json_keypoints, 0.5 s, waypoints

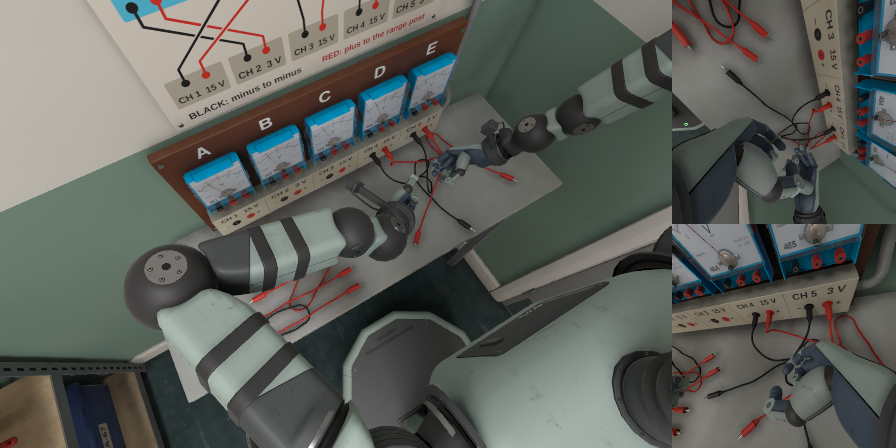R 417 -169 92, -18 85 -49, 80 -16 -58, 11, tips 14 23 91, 14 57 92, 5 37 62, -9 34 56. L 412 -84 166, 48 -88 -6, -2 -8 100, 11, tips 14 -23 90, 15 -56 91, 5 -36 63, -9 -34 55. Base. Camera 195 201 762, 33 -18 -93, -49 -87 -1
{"right": {"points": [438.4, -271.2, 150.8, 404.3, -166.1, 101.4, 429.3, -171.3, 83.2], "thumb": [14.3, 22.9, 90.7], "index": [14.5, 56.7, 91.7], "middle": [5.3, 36.9, 62.1], "ring": [-8.7, 33.6, 55.5]}, "left": {"points": [354.5, 21.5, 173.4, 411.4, -84.9, 181.6, 411.9, -82.6, 150.9], "thumb": [14.3, -22.8, 90.3], "index": [14.5, -56.2, 91.3], "middle": [5.2, -36.1, 62.7], "ring": [-8.7, -34.0, 55.4]}, "base": [0.0, 0.0, 0.000]}

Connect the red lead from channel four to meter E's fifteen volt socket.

{"right": {"points": [428.1, -218.1, 149.5, 367.6, -144.0, 75.4, 396.7, -135.8, 66.6], "thumb": [14.3, 23.0, 90.7], "index": [14.1, 56.4, 91.5], "middle": [5.3, 37.0, 61.3], "ring": [-8.7, 33.8, 54.9]}, "left": {"points": [354.7, 21.8, 173.2, 411.6, -84.7, 181.6, 412.1, -82.3, 150.8], "thumb": [14.3, -22.7, 90.4], "index": [14.5, -56.3, 91.3], "middle": [5.1, -36.2, 62.8], "ring": [-8.9, -34.0, 55.6]}}
